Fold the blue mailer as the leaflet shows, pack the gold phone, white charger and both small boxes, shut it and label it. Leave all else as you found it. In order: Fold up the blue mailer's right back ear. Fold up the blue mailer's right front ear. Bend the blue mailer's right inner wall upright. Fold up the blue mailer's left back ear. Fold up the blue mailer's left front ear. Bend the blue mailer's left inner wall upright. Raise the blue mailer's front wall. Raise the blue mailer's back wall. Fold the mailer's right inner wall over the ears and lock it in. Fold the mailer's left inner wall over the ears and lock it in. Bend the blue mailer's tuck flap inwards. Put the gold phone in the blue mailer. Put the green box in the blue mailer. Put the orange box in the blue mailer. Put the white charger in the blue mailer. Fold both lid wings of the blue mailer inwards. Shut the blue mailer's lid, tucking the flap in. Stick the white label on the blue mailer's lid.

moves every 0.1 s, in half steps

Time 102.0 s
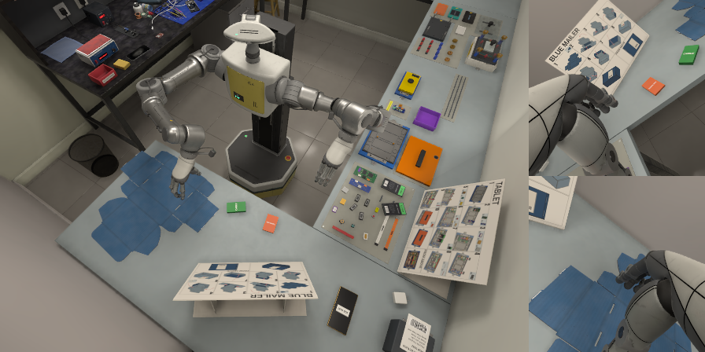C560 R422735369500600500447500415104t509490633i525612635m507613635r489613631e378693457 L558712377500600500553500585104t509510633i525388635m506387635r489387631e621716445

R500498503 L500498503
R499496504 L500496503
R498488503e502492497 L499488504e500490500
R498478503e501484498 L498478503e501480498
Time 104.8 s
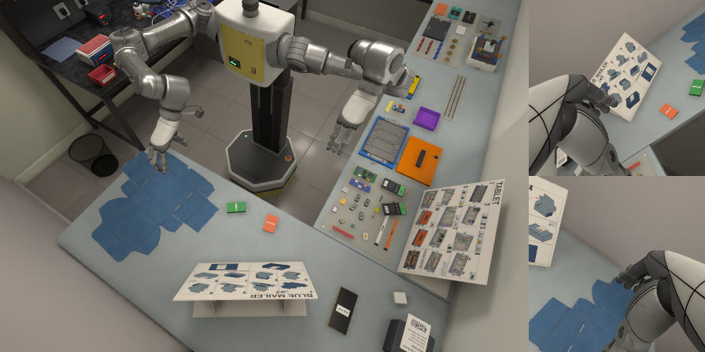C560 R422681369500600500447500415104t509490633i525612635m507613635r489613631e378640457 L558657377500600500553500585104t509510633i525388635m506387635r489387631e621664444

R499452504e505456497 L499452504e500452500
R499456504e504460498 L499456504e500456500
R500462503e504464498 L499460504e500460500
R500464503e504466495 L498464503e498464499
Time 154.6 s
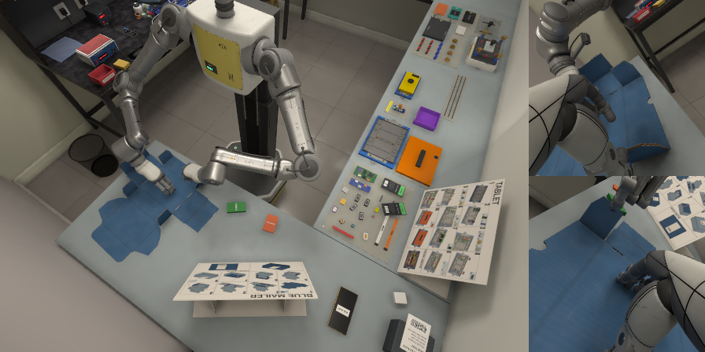C560 R380765387501600497581497442104t509489632i525611635m507613635r489613631e338709485 L422751385482598508588520457024t515477620i517420623m507453580r489456571e537703372

L449510536t500498502
Rm496501502 L453520531t500502502
L458528528t499504502
L462534526t499506502
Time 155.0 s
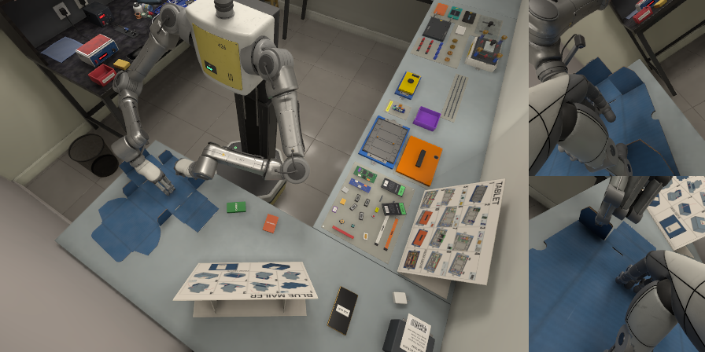C560 R379765387502600497581497442104t509489632i525611635m506613635r489613631e338709485 L411754393482598509588520457020t516473622i517420623m507453580r489456571e527710375

L470536522t499505501
L476538517t499505501
L483538512
L487534507t500503500
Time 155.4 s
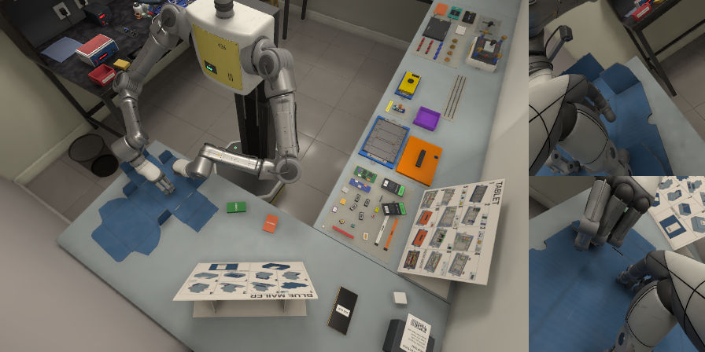C560 R379765387502600497581497442104t509489632i525611635m506613635r489613631e338709485 L405761397482598509588520457026t515479623i517420623m507453580r489456571e522716378

L492526504
L496516502
L497508500
hold
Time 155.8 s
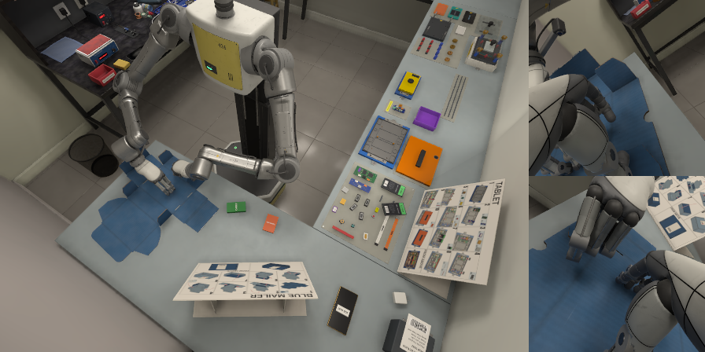C560 R379765387502600497581497442104t509489632i525611635m506613635r489613631e338709485 L404764398482598509588520457028t515481622i517420623m507453580r489456571e521717380

Lt500499501
hold
Lt500498501
L507490495
L514468488t500498501
Rm497501502 L527444478t500498501
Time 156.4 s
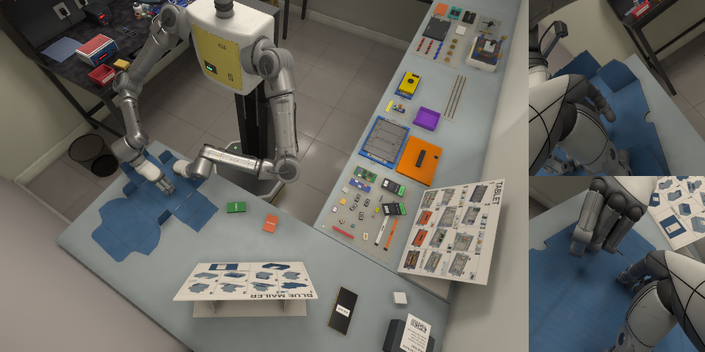C560 R379765387502600497581497442104t509489632i525611635m506613635r489613631e338709485 L405761397482598509588520457026t515479623i517420623m507453580r489456571e522716378

L540432468
L550434458t500500499
L555446452t500501499
L555464439
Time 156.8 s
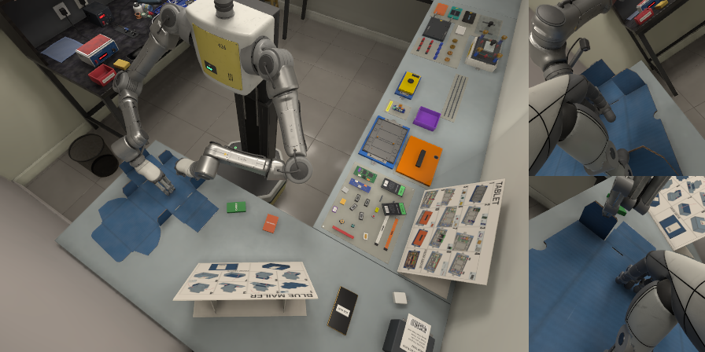C560 R379765387502600497581497442104t509489632i525611635m506613635r489613631e338709485 L415749390481598508588521457026t515478622i517420623m507453580r489456571e532706372

L552484427
L548498419
L544506415
L538514413
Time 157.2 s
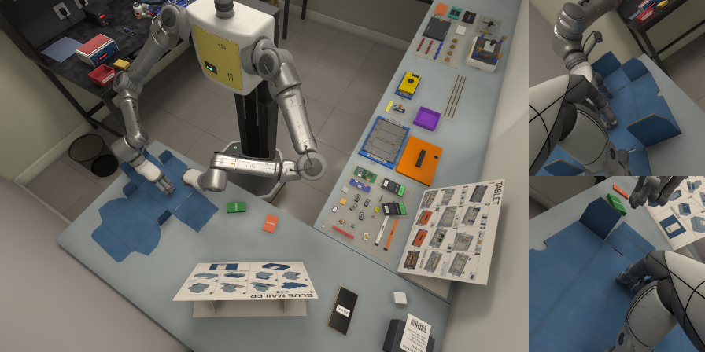C560 R379765387502600497581497442104t509489632i525611635m507613635r489613631e338709485 L425747374481598509588521457026t515479622i517420623m507453580r489456571e541695369

L533522412
L529528411
L523532412
Rm497500502 L523534416
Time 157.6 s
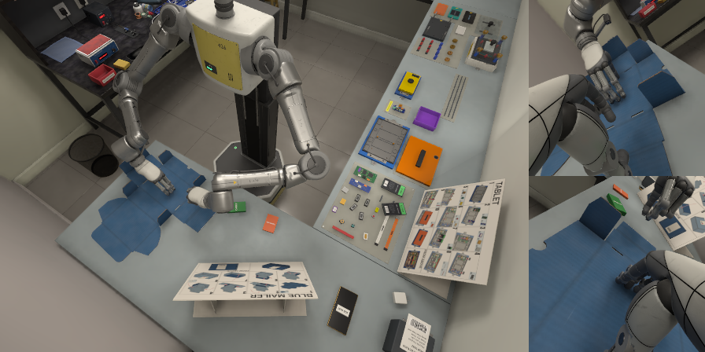C560 R379765387502600497581497442104t509489632i525611635m507613635r489613631e338709485 L431752356481598509588521457026t515479622i517420623m507453580r489456571e541692367

L519536424
L513540444
L505546471
L500546490
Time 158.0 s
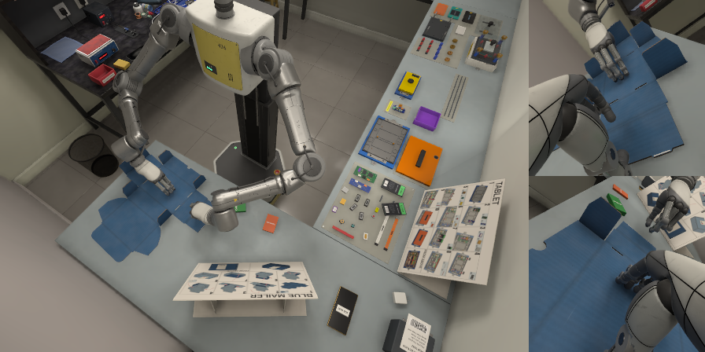C560 R379765387502600497581497442104t509489632i525611635m507613635r489613631e338709485 L434760345481598509588521457026t515479622i517420623m507453580r489456571e537695367

L498542499
L497532500
L495522503
L491512505
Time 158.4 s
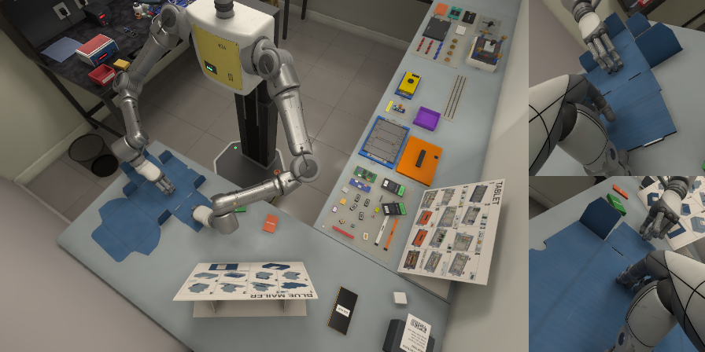C560 R379765387502600497581497442104t509489632i525611635m507613635r489613631e338709485 L433766345481598509588521457026t515479622i517420623m507453580r489456571e535698368

L487504507
L488498506
L492496504
Rm496501502 L496488502
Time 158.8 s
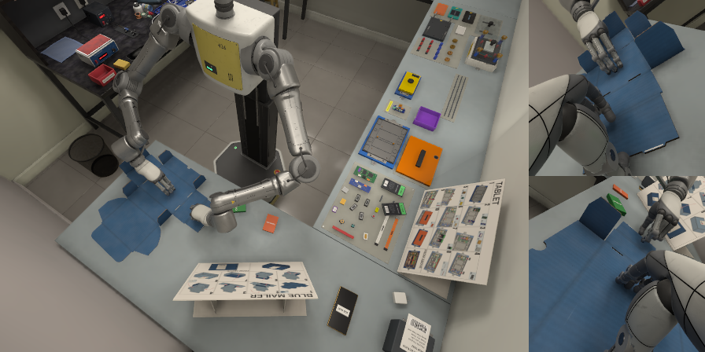C560 R379765387502600497581497442104t509489632i525611635m507613635r489613631e338709485 L432767346482598509588520457029t514482622i517420623m507453580r489456571e534699368

L496478502t501496499
L492466504t501495499
L487458507t501494499
L478454516t501493499
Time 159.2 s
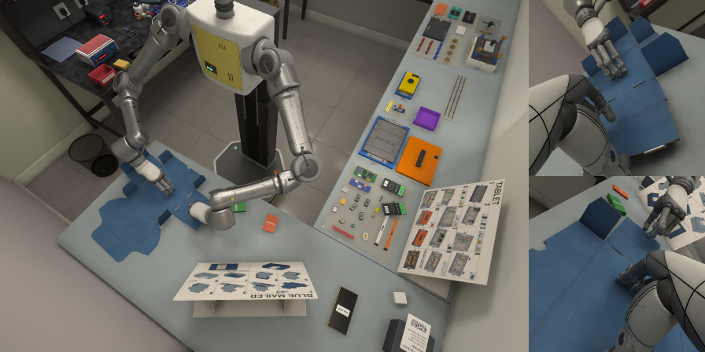C560 R380765387502600497581497442104t509489632i525611635m506613635r489613631e338709485 L431760347482598508588520457031t514484622i517420623m507453580r489456571e536696367

L468454521t501491499
L458460528t502489499
L451470533
L446484539t502488500
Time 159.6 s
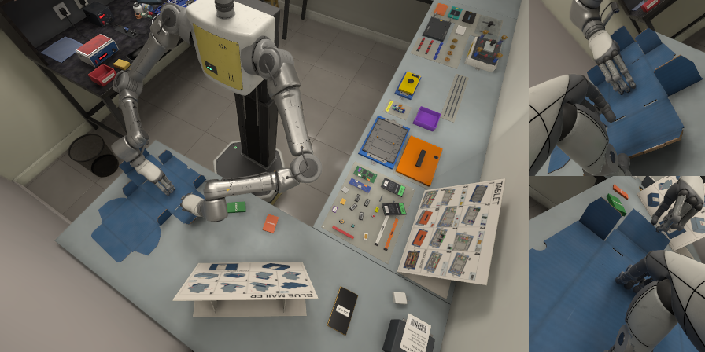C560 R380765387502600496581496442104t509489632i525611635m506612635r489613631e338709485 L425751351482598508588520457030t514483621i517420623m507453580r489456571e534693365

L444498540t502488500
Rm497501502 L446514539t501492501
L451522533t500498502
L476522517503502505500t499502502
